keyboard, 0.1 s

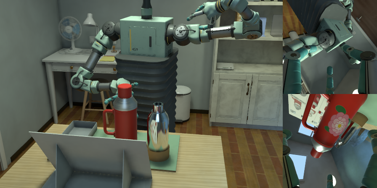R -80 592 1403, 15 0 -99, 99 0 15, 142, tips 0 -102 133, 88 51 134, -88 51 134. L 272 209 1558, -57 44 69, -80 -12 -59, 80, tips 0 48 147, 41 -24 146, -41 -24 147. Base. Camera 778, 0 36 93, 100 1 0

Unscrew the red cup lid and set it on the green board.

L> a3 f7 s5 l2
